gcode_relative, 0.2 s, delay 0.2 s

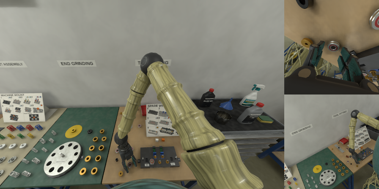R 398 -21 910, -41 -11 -90, 26 -97 0, 52. Base. Head -17 36. Camera 134 -26 1698, 78 -24 -58, -29 -96 0

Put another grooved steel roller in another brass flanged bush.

G91 G1 X-0.8 Y0.0 Z0.0 A0.0 B0.0 C-0.2 S23.2
